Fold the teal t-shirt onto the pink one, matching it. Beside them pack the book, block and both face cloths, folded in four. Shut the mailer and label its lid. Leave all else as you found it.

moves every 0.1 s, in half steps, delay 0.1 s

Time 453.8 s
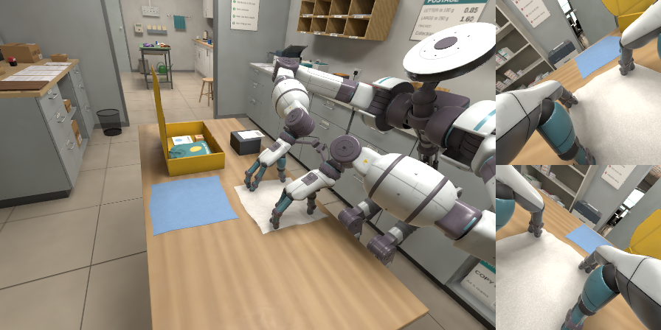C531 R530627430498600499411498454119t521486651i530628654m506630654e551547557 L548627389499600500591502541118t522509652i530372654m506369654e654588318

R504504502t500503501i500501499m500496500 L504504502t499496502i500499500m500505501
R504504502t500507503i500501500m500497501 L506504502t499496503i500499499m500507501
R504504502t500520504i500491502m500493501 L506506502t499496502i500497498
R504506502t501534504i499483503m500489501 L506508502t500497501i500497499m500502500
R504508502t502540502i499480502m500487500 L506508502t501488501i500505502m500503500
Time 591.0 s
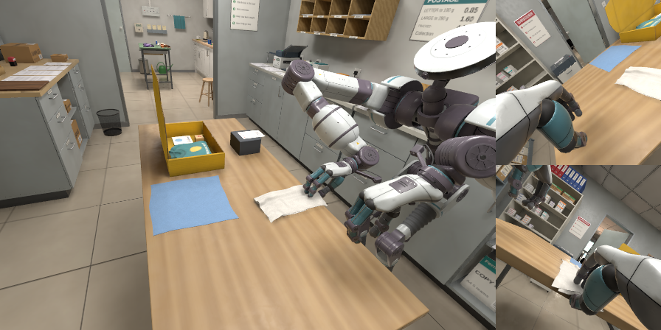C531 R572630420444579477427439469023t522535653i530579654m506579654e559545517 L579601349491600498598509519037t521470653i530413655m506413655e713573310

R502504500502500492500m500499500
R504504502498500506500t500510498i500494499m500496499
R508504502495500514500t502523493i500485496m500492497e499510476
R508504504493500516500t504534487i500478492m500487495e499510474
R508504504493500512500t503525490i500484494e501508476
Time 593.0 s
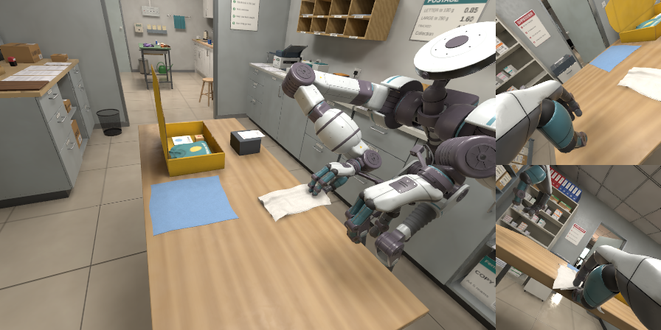C531 R575628421436572473434431471004t522547653i530572654m506570654e559548512 L579601349491600498598509519037t521470653i530413655m506413655e713572310

Rt500503500i500496500m500495500
Ri500495500m500494500
Rt500503501i500495500m500494500
Rt500504500i500494499m500497499
R500502500500500498500t500507500i500492499m500499499
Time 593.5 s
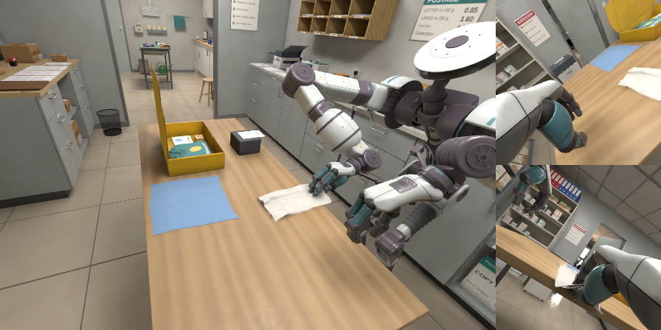C531 R576628421436572473434430472000t522548654i530568655m506565656e559548512 L579601349491600498598509519037t521470653i530413655m506413655e713572310

Rt500510497i500493498m501494498
Rt502525490i499483493m501489495
Rt504538482i498474488m501484492
Rt505541479i498472486m501483491
Rm503484492
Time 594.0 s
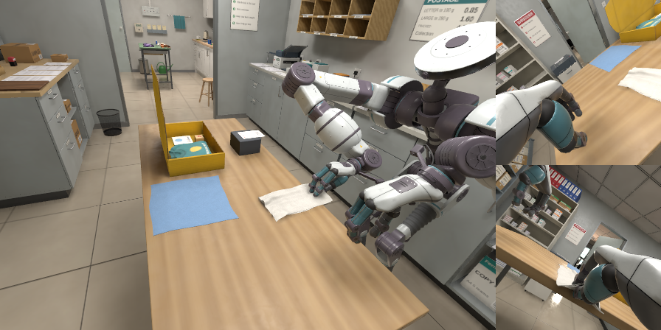C531 R576628421436572473434431472000t520551654i531565655m503563655e559548513 L579601349491600498598509519037t521470653i530413655m506413655e713572310

Rt506539481
Ri497474487
hold
R498502500502500498500
R494492500505500488500i498473487e501478520
R488480497509502478500e502462540 Le500498500
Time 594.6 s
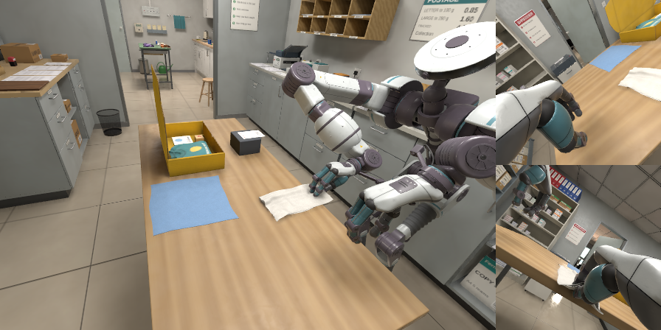C531 R576628421437573473433431471000t520551653i530565655m505563656e559547513 L579601349491600498598509519037t521470653i530413655m506413655e713572310

R486468495511500475500e505460552
R486462493509500475500e505456554
R484460493507500478500e507460548
R480454491505500484500e510458541
R476452493505500486500e512462539
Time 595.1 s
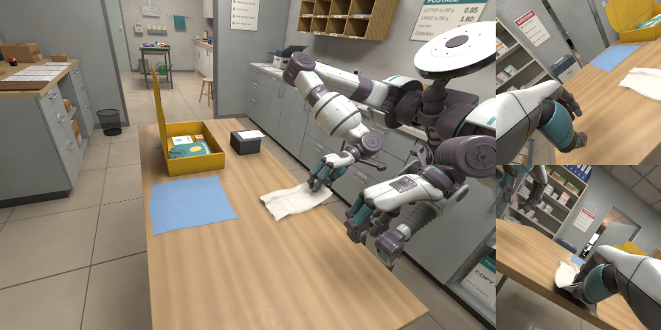C531 R573621420453586481421449467000t520551653i531565655m505563656e561537525 L579600349491600498598509519037t521470653i530413655m506413655e714572310

R474448493505498488500e512462543
R472446492505498488500e514462539
R471442490505500486500e514464535
R471442490505500486500e514466533
R471442490505500488500e514466529
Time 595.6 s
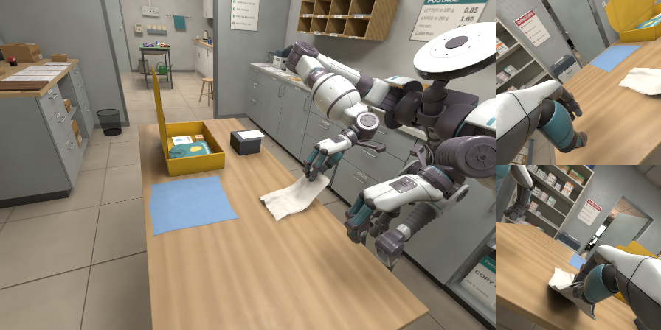C531 R567609418462591484416459464000t520551653i531565655m505563656e564527535 L579601349491600498598509519037t521470653i530413655m506413655e713572310

R468442492505500490500
R468442494502500494500e504496528
R468438494500500496500e498512528
R466438498502500494500
R464438498502500494500
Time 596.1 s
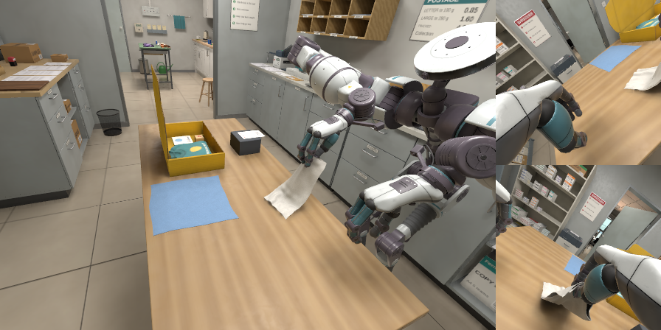C531 R559593416471595488413468463000t520551653i531566655m505563656e566523542 L579601349491600498598509519037t521470653i530413655m506413655e713573310

R464436500500500496500e503502520
R464438502500500496500e497516518
R460444504502500496500e501502516
R458450506502500496500
R459452508502500496500
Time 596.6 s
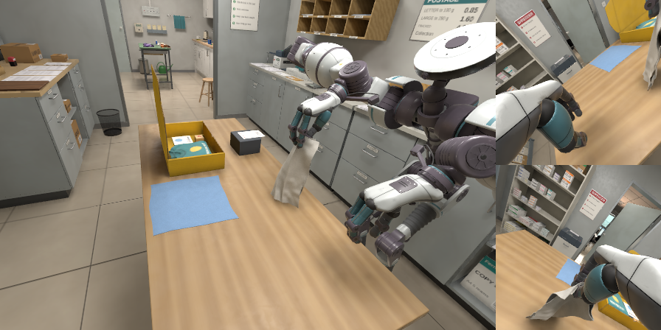C531 R549576416476596490411473463000t520551653i531566655m505563656e567522547 L579601349491600498598509519037t521470653i530413655m506413655e714572310

R459458514
R453460521
R446462533
R441462543e498530540
R437462550e499532546
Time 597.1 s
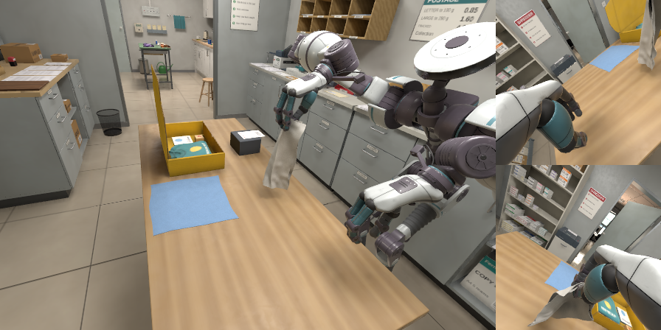C531 R535563421478597491411476462000t520551653i531566655m505563656e568522553 L579601349491600498598509519037t521470653i530413655m506413655e714572310

R433466558e507518550
R432466564e513508553
R432470566e513510551
R430476568e513512549
R432482568e511516545
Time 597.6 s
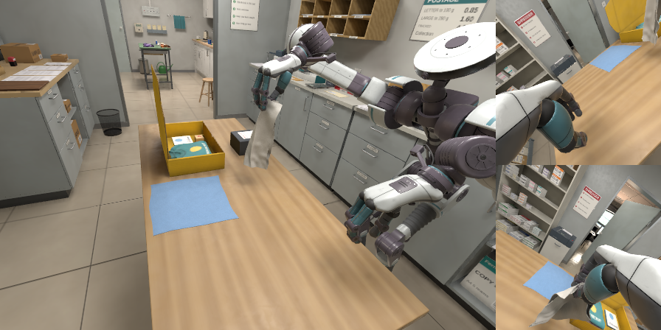C531 R519555435478597491411476462000t520551653i531566655m505563656e570527566 L579601349491600498598509519037t521470653i530413655m506413655e713572310

R434488566e512516543
R436492564e510518537
R438494563e510514533
R438498561e510516533
R438500563e508516529
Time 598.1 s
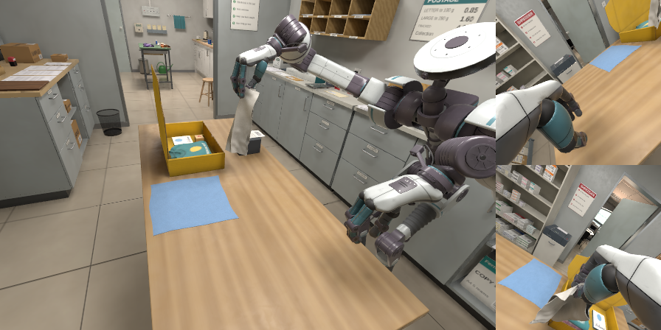C531 R500551455478597491411476462000t520551653i531566655m505563656e573531577 L579601349491600498598509519037t521470653i530413655m506413655e713572310

R436502566e508516527
R434500568e509514525
R436500568e507512520
R436500570e507514520
R438500571e505512516
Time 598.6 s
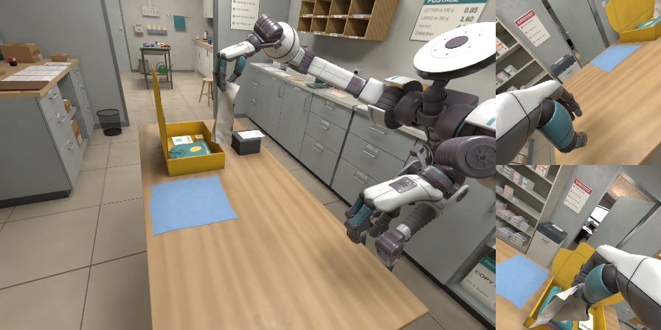C531 R482551473478597491411476462000t520551653i531566655m505563656e576535584 L579601349491600498598509519037t521470653i530413655m506413655e714572310

R438500569
R440498565
R444500563
R447500559e502502504
R451500555
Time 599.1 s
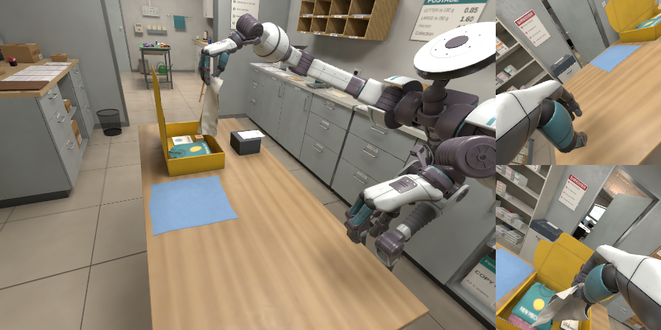C531 R466551491478597491411476462000t520551653i531566655m505563656e576539587 L579601349491600498598509519037t521470653i530413655m506413655e714572310

R457498552
R463500546
R468500540
R472506534
R474514531
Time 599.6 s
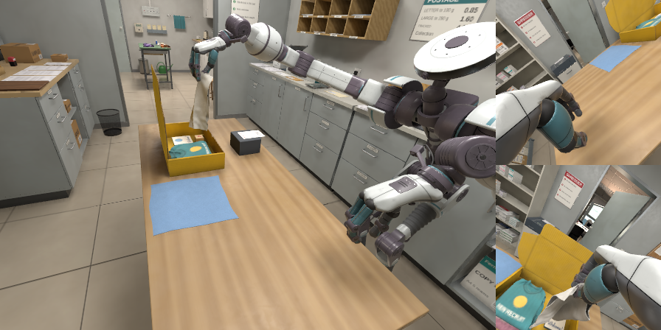C531 R454551505478597491411476462000t520551653i531566655m505563656e576540587 L579601349491600498598509519037t521470653i530413655m506413655e713572310

R476522529
R478530527e502508506
R481538525
R483540521
R487544519
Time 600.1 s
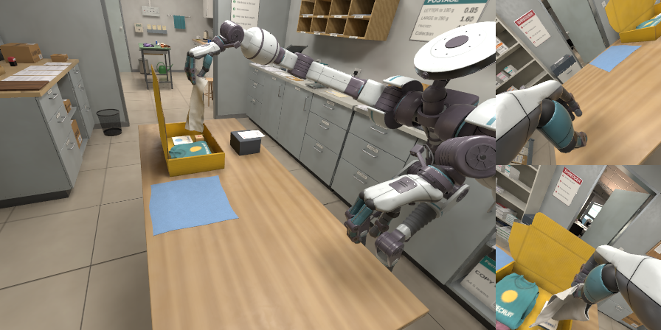C531 R448557513478597491411476462000t520551653i531566655m505563656e576543587 L579601349491600498598509519037t521470653i530413655m506413655e713572310

R489540515
R496526508
hold
hold
hold
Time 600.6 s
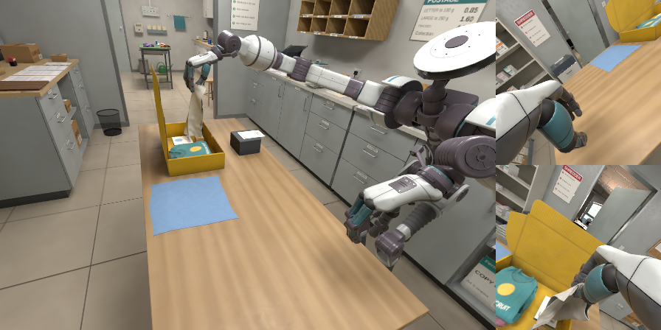C531 R446565516478597491411476462000t520551653i531566655m505563656e576547589 L579601349491600498598509519037t521470653i530413655m506413655e713572310

hold
hold
hold
R500500500
hold
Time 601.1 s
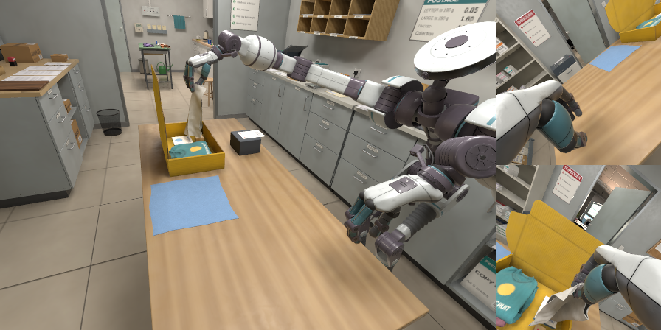C531 R446565516478597491411476462000t520551653i531566655m505563656e576547589 L579601349491600498598509519037t521470653i530413655m506413655e713572310

hold
hold
hold
hold
hold
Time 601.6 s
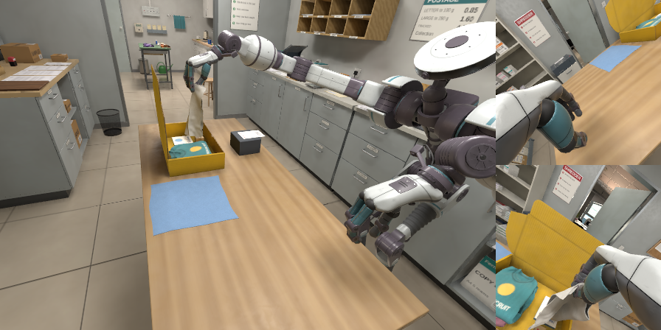C531 R446565516478597491411476462000t520551653i531566655m505563656e576547589 L579601349491600498598509519037t521470653i530413655m506413655e714572310

hold
hold
hold
hold
hold
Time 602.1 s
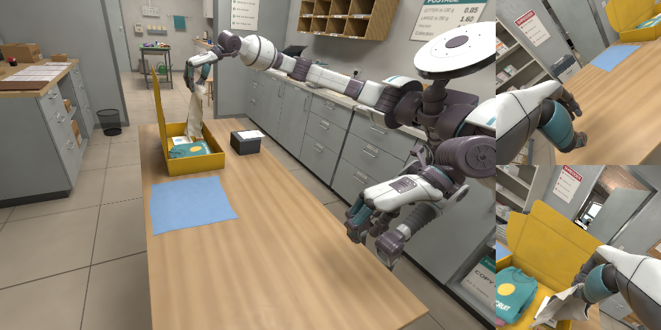C531 R446565516478597491411476462000t520551653i531566655m505563656e576547589 L579601349491600498598509519037t521470653i530413655m506413655e714572310

hold
hold
hold
hold
hold
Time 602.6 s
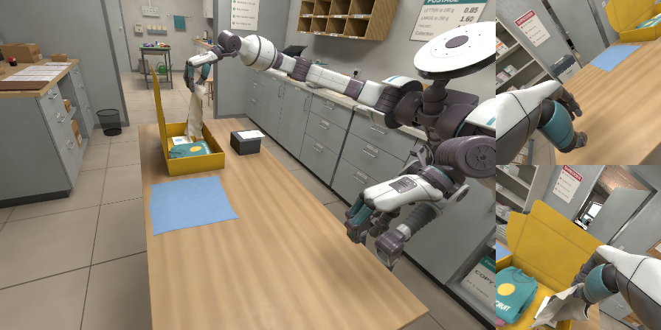C531 R446565516478597491411476462000t520551653i531566655m505563656e576547589 L579601349491600498598509519037t521470653i530413655m506413655e714572310

hold
hold
hold
R508502504500504500500
R518506509500508500500
R522508509500508500500
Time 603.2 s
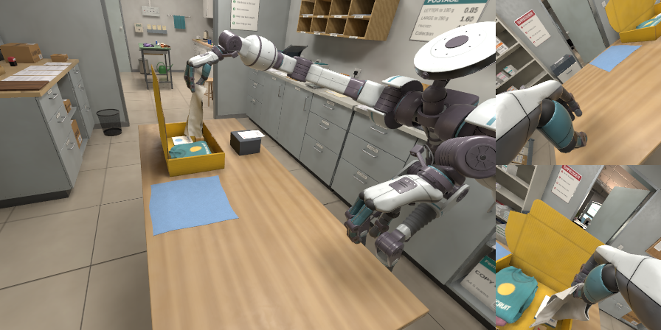C531 R447566516477597491410476464000t520551653i531566655m505563656e576547590 L579601349491600498598509519037t521470653i530413655m506413655e714572310

R518508509500508500500
R512510505500510498500e511494513
R506512502500510498500
R502512500
R500514500
